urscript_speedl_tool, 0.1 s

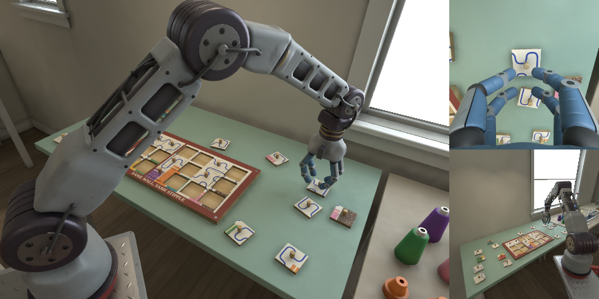R 275 548 610, -1 100 0, 78 1 -62, 24, tips 18 -20 147, 18 20 147, -18 20 147, -18 -20 147. Base. Camera 604, 1 59 81, 100 -1 0

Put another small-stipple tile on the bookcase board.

speedl(in_tool([0.008, 0.002, 0.006, 0.04, -0.02, 0.09]), a=5)
rq_move(207)
set_thumb([0.000, 0.000, 0.000])
set_index([0.000, 0.000, 0.000])
set_middle([0.000, 0.000, 0.000])
set_ring([0.000, 0.000, 0.000])
set_base([0.000, 0.000, 0.00])
